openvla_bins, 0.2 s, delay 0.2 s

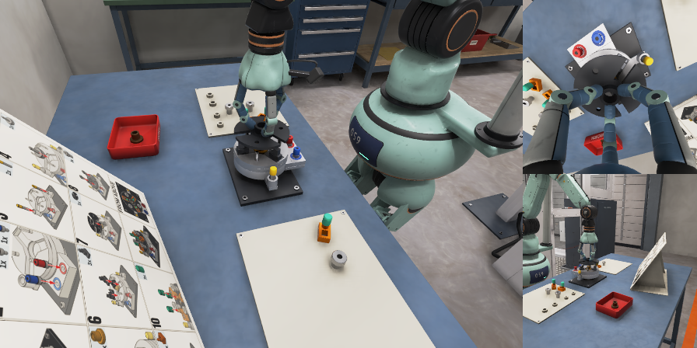R 2 -101 582, -4 74 68, -69 47 -55, 25, tips 0 -20 146, 19 10 146, -18 10 146. Base. Camera 453, 4 -73 -68

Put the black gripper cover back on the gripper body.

128 128 128 128 128 128 19 128 128 128 128 128 128 128 128 128 128 128 128
